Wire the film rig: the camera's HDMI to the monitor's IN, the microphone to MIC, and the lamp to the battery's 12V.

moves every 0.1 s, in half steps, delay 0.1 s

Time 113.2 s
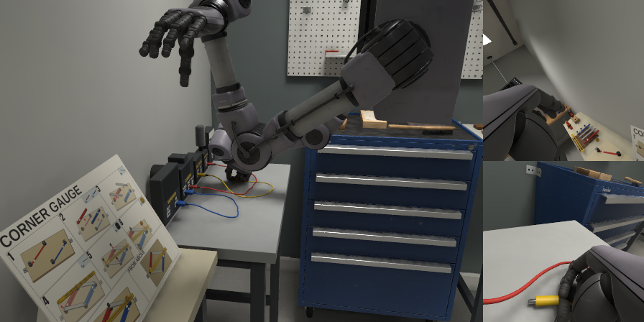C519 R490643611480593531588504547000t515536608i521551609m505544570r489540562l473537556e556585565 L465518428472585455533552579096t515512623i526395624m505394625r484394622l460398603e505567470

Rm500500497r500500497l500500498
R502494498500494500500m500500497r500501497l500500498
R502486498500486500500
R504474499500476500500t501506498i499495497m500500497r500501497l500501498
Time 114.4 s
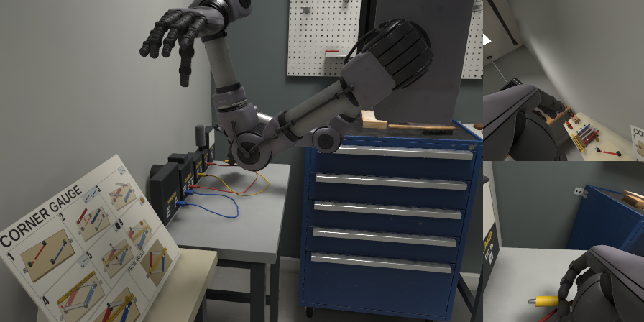C519 R487631626472594518562503579000t515536609i521552610m505544565r488542557l472539552e565587576 L465518428472585455533552579096t515512623i526395624m505394625r484394622l460398603e505567470

R479506590498492498500t501506497i499495497
R483506568498494498500t501507497i499494496m500500499r500501499l500501499
R488504547498496498500i499493496
R495502526t502508496i500492495m500500498
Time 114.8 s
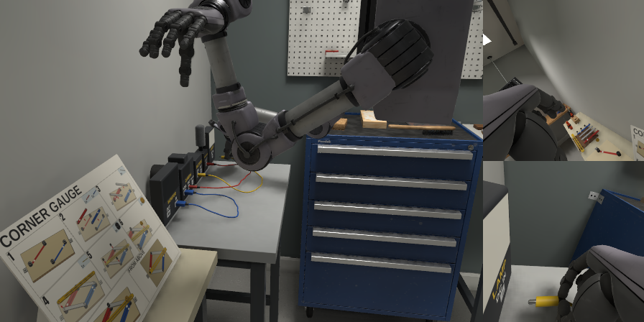C519 R483632641473595516558503581000t515537608i521551610m505545564r488543557l472540552e560579585 L465518428472585455533552579096t515512623i526395624m505394625r484394622l460398603e505567470

R499500508t502507497i500493496r500500499
Rt502505498i500496498
Rt501504498m500500501
R498500500r500500501l500499501
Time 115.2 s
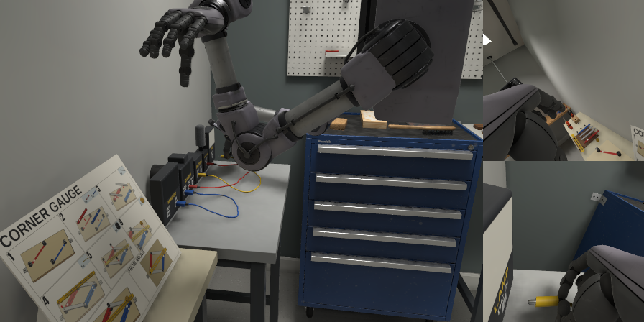C519 R483632643473595516558503581000t515537609i521551610m505544563r488543556l472540551e559578586 L465518428472585455533552579096t515512623i526395624m505394625r484394622l460398603e505567470

R488500502500500502500m500500502
R475500503500502504500
R471500504501502504500
R475498503
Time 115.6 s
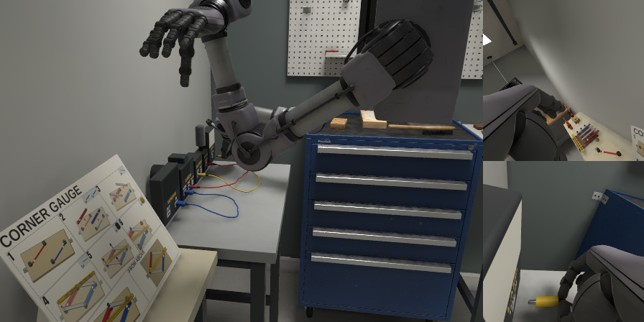C519 R480632643471594516559504581000t515536609i521551610m505544565r488543557l472539552e557576586 L465518428472585455533552579096t515512623i526395624m505394625r484394622l460398603e505567470

R482498502
R488500500
R488498500
R488498499
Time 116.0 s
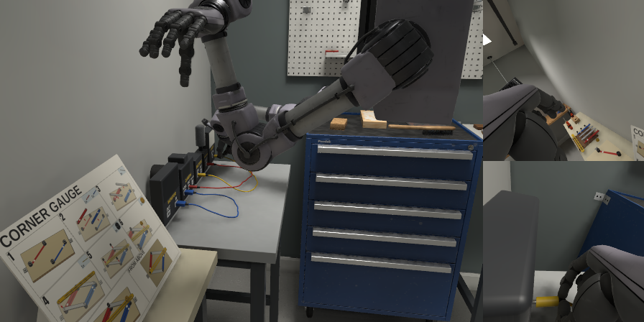C519 R476632643471594516559504581000t514536608i521551610m505544565r488543557l472539552e552573586 L466518428472585455533552579096t515512623i526395624m505394625r484394622l460398603e505567470

R490496499500500502500t502505498i500495497
Rt502506497i500493496m500500499
Rt502507497r500500499l500501499
Ri499492495m500500498
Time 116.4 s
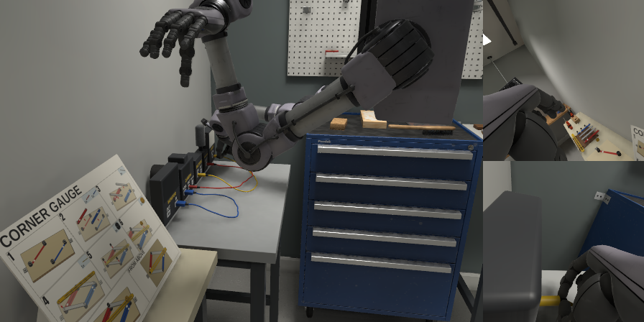C519 R476632643471594516559505581000t514537608i521552610m505545564r488543557l472539552e551572586 L466518428472585455533552579096t515512623i526395624m505394625r484394622l460398603e505567470

R494498501t503510495i499489493m500500499
R490496503t505517491i499483488r500500501
R484494502t505521488i498480484
R480494499r500501500
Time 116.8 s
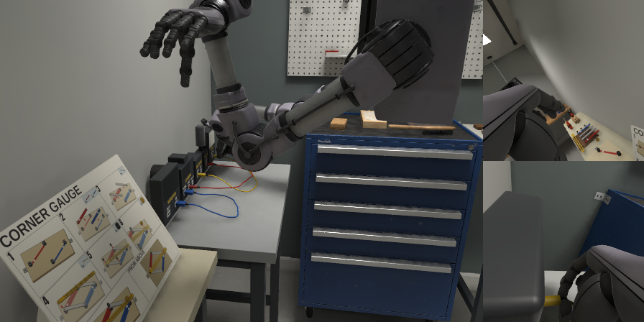C519 R475632644471594516559504581000t513540607i521552611m505544563r488543557l472540551e550570586 L466519428472585455533552579096t515512623i526395624m505394625r484394622l460398603e505567470

R478494497i498479483r500500499
R476494497
R474494495
R475492493
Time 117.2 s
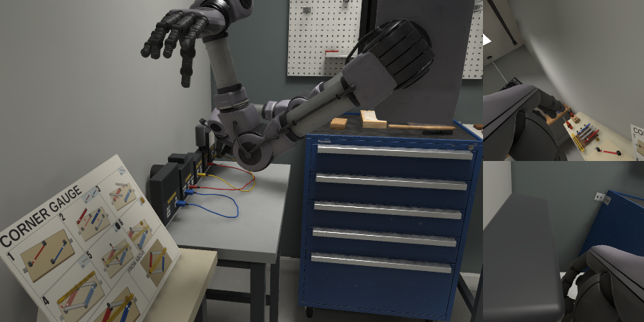C519 R474632645472594517560504580000t511542606i521553611m505544563r488543556l472540551e547568586 L466519428472585455533552579096t515512623i526395624m505394625r484394622l460398603e505567470

hold
hold
R473492491
R471492488
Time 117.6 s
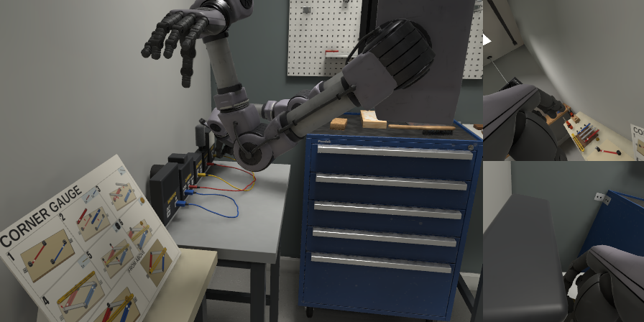C519 R474632644471594517560504580000t511542606i521553611m505544563r488543556l472540551e547567586 L466519428472585455533552579096t515512623i526395624m505394625r484394622l460398603e505567470

R471492490
R473490491
R473490493
R473490493
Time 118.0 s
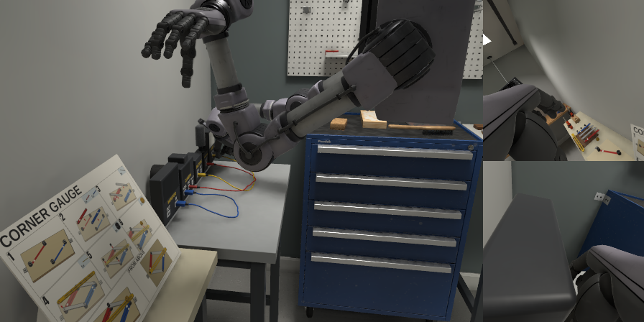C519 R473632644472594517560504580000t511542606i521553611m505544563r488543556l472540551e546566586 L466519428472585455533552579096t515512623i526395624m505394625r484394622l460398603e505567470

hold
hold
R488496497
R504500499
R506502497
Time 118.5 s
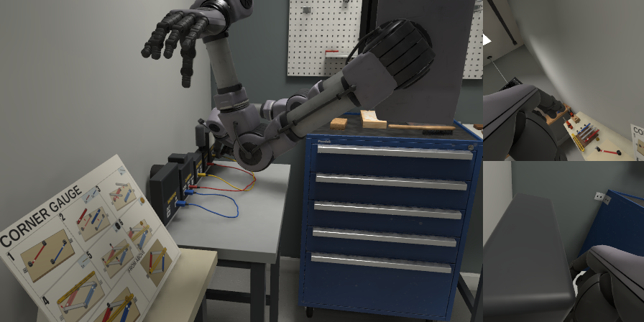C519 R473632644471594517560504580000t512542607i521553611m505544563r488543556l472540551e547567586 L466519428472585455533552579096t515512623i526395624m505394625r484394622l460398603e505567470

hold
hold
R500500498500500500500 B500500500
hold
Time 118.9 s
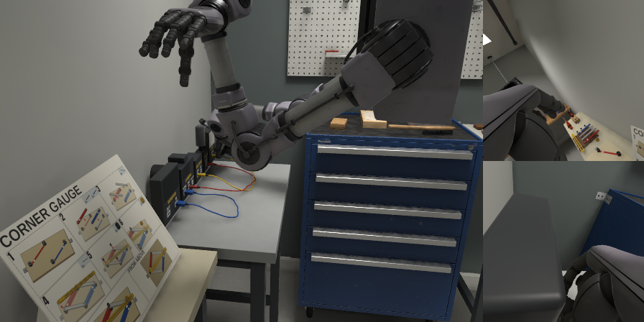C519 R473632644470594516559505581000t512541607i521553611m505544563r488543556l472540551e549570586 L465518428472585455533552579096t515512623i526395624m505394625r484394622l460398603e505567470

hold
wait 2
Rt506513492i499482486m500500501r500500501l500499501
Rt504503498i500494494m500499506r500499505l500499504
Rt503494501i500505498m500501508r501496507l501497506
